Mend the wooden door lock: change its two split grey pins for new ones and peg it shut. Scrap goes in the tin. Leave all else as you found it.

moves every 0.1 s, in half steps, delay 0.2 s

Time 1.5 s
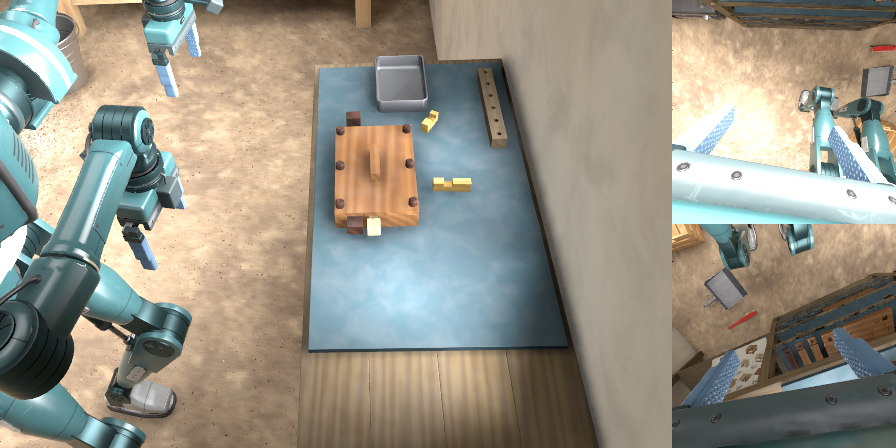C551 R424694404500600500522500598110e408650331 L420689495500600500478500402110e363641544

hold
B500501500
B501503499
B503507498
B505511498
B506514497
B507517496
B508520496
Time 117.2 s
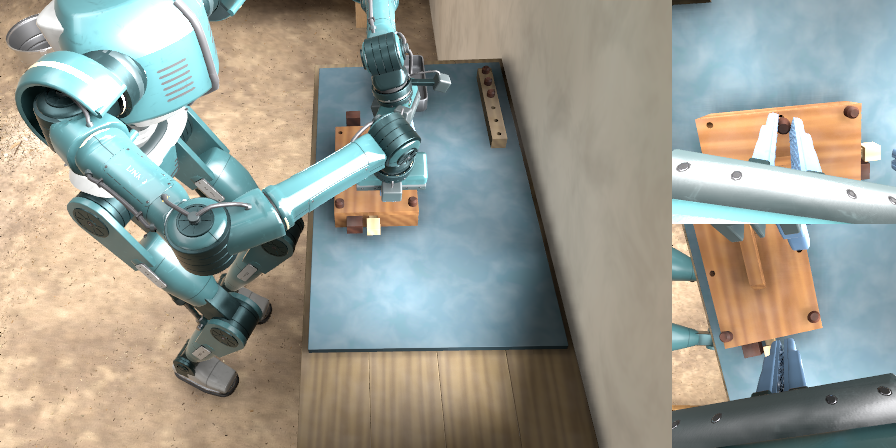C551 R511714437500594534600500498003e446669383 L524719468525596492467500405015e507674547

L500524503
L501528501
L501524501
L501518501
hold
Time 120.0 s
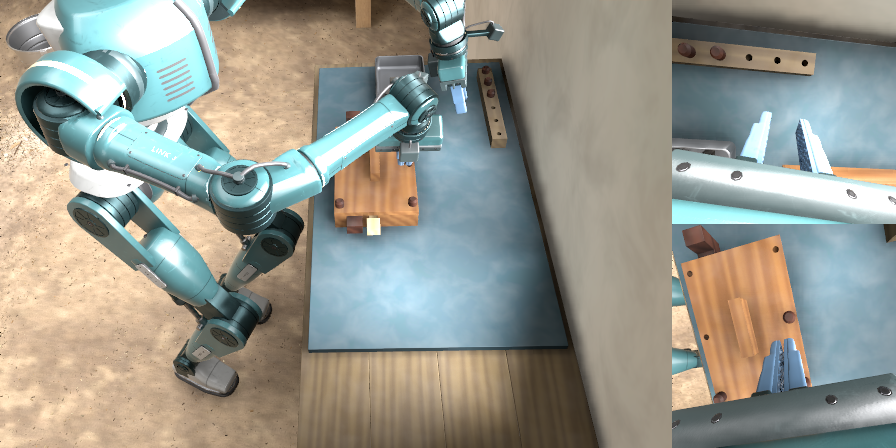C551 R522716465500594534600501498003e461670406 L556719505525597497487500401030e502673571

L561528569500488500500
L537532542e499506501
R499502499 L516532518501498499500e499504501
L504524504
hold
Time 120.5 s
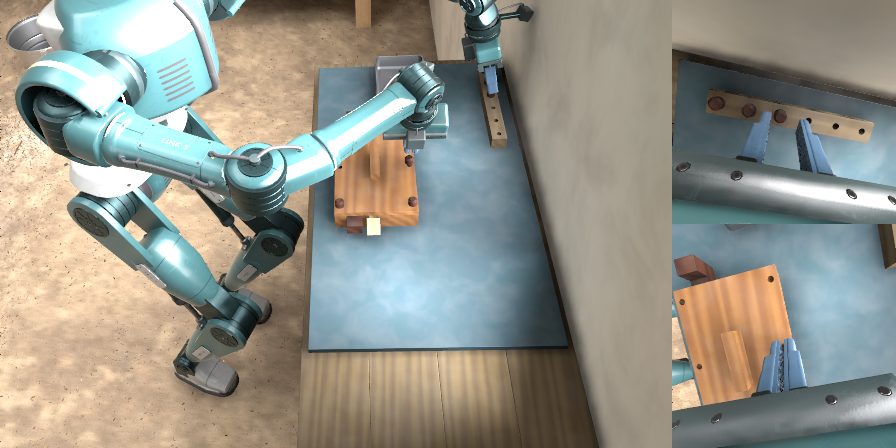C551 R524718470500594534600500498003e462670409 L572728523525597500497500400030e501675573

hold
hold
hold
L500500500
R500504500 L500504500499498499496
R500514500 L500514500
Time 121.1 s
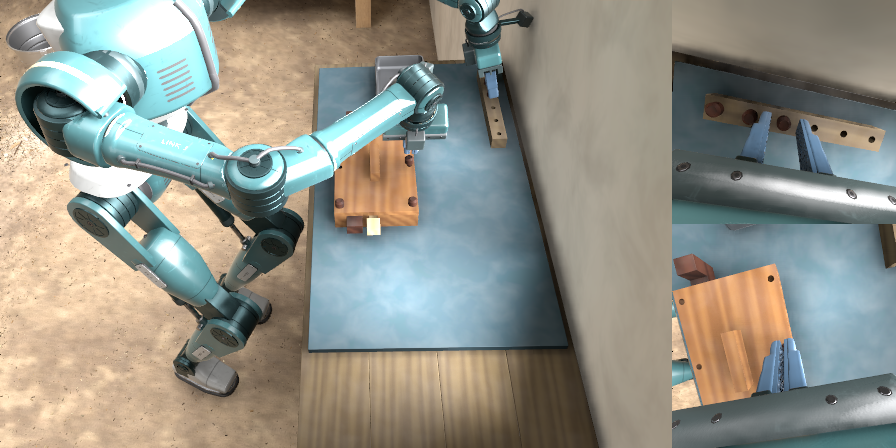C551 R524718470500594534600500498003e462671409 L572729523526597500497500400030e501675573

R497524500 L500518500500500500479
R499528501 L500512500500500500500
R499530499
R499540499
R497542500
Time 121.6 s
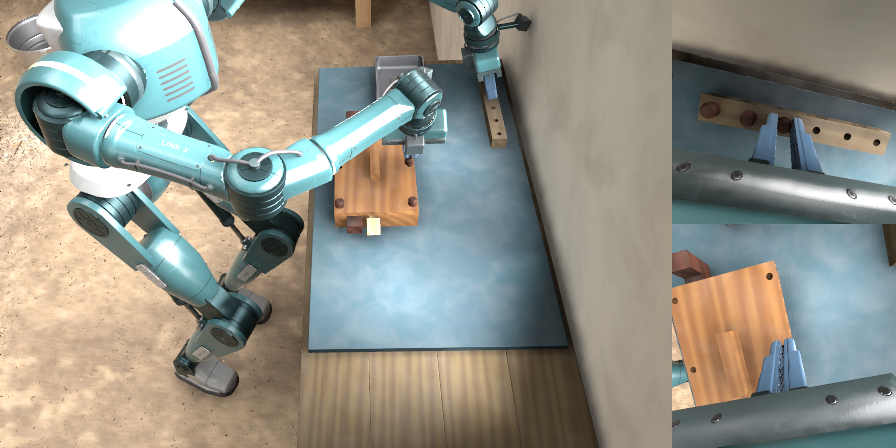C551 R524722470501594535600499498003e462672408 L572731523526596499498500400016e501676573

R497532500
R497526500497498503500
R497508500
R496490498 L503496500
R492474494 L503478500
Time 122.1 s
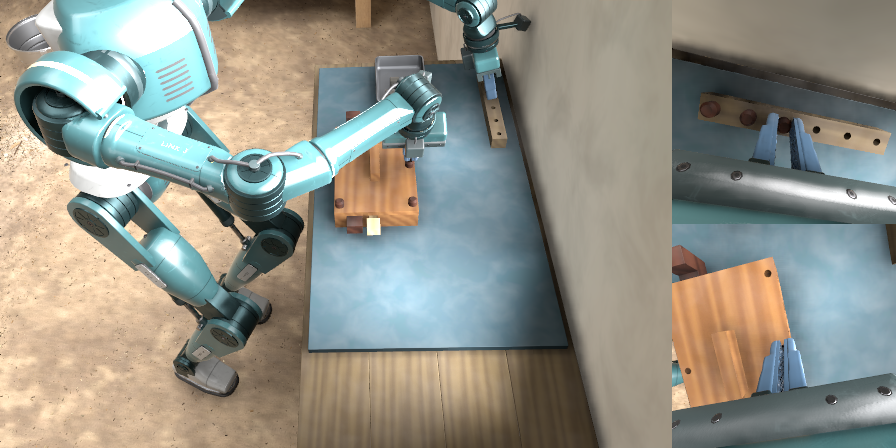C551 R524722470501594534600500499003e462673409 L572731523526597499498500400016e501676573

R484462479 L500460500
R470464454 L495450497
R455470431 L482452489500502500500
R442476413 L457456469500506500500
R436482407 L428464452500508500500
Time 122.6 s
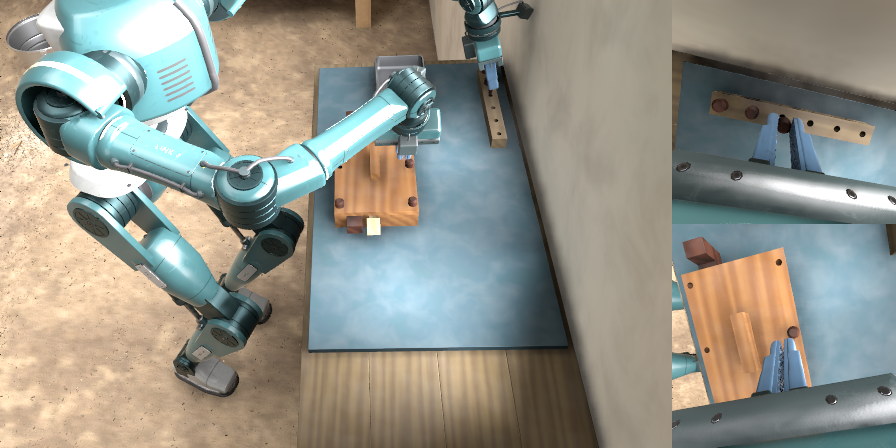C551 R517715461501594534600500499003e457670398 L570722521526597499497500400016e501673574

R438488408 L408472438500510500500e496490511
R445498420 L398478433501510501500e500490503
R462508445 L394484431501510501500
R479512468 L391488428501512501500
R491508487 L391490428500512503500
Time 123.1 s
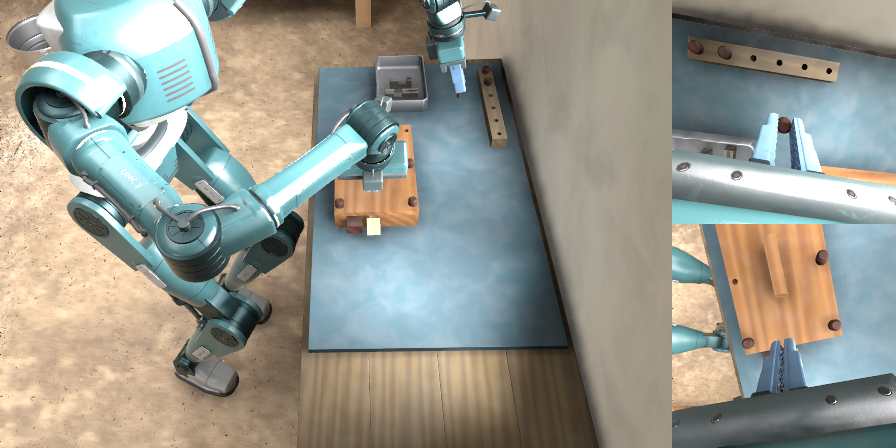C551 R503712439501594534600499499003e441670378 L546714505527596497489500401016e501671575

R497502497 L393494427500512503500
L393498427500512500500
L391500428500512500500e518502439
L391504428501512501500e517502426
L395508430501512501500e515506420
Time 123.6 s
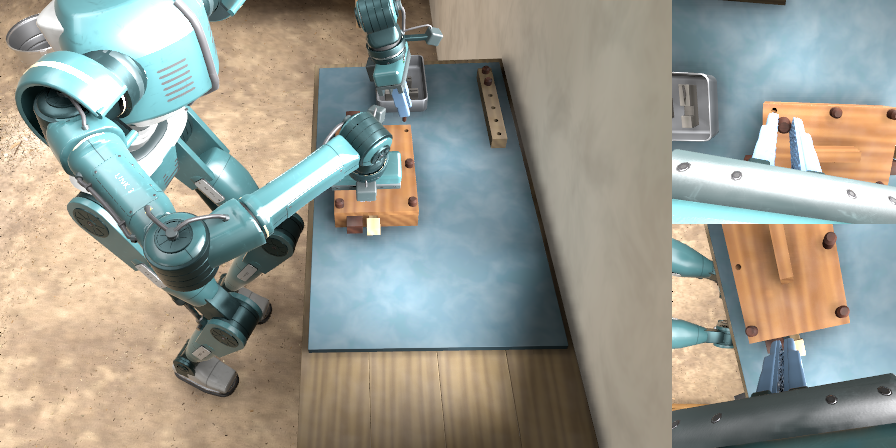C551 R501713437500594534600500499003e440670377 L516712486526596494478500403016e505672563

L399516431499510501500
L413522441499510501500e506500425
L441528461e503488449
L469528480500504500500
L488516492
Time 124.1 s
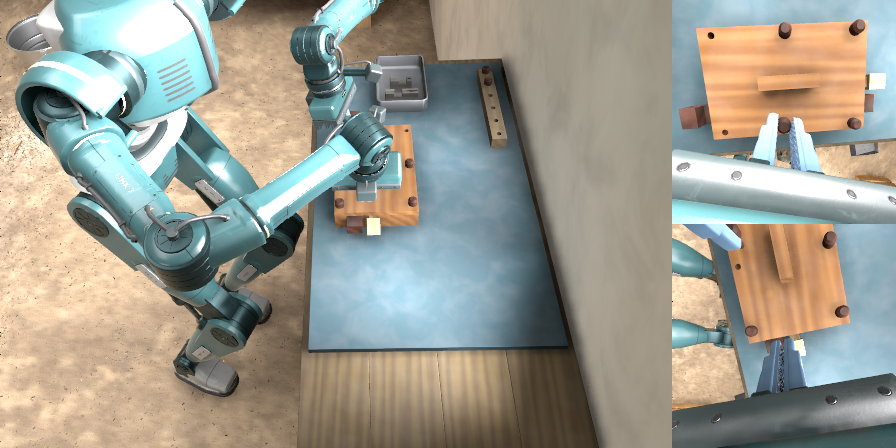C551 R501713437500594534600500499003e440670377 L492717470525596492469500405016e507672544

hold
hold
L501514499
L500528497
L499532499
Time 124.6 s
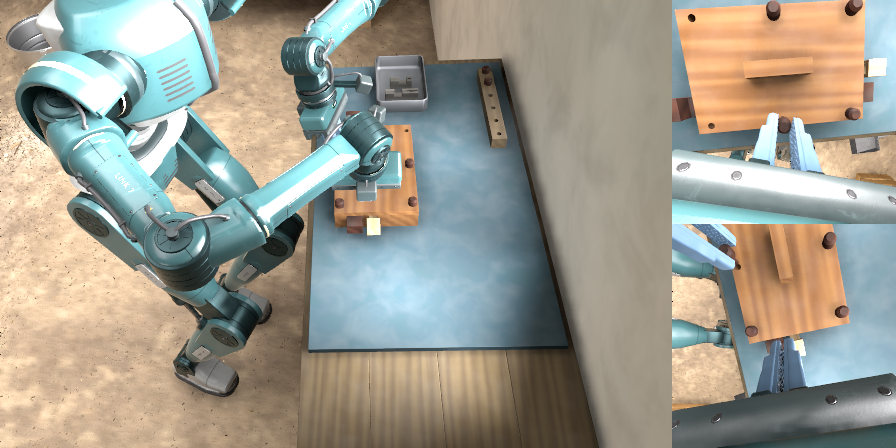C551 R501713437500594534600500499003e440670377 L491720469525596492468500405016e507673542

L497534500
L500534500
hold
hold
hold
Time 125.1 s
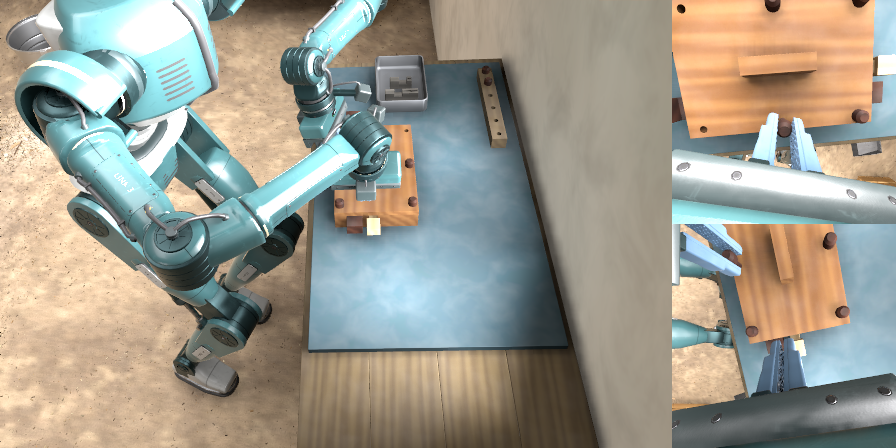C551 R501713438501594534600500499003e440670377 L490724469526596492468500405015e507676542

L501508499
L501498499
L500490497
L499482499
L499486501
hold
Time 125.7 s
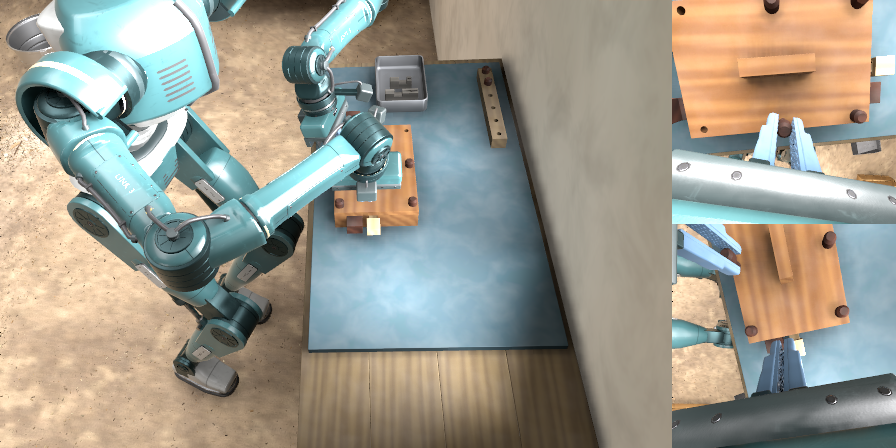C551 R501713437500594534600500499003e440670377 L490722468525597492468500405015e507675542

hold
hold
L500514500500500503500
L500526500500500506500
L500530500501500504500
L500526500
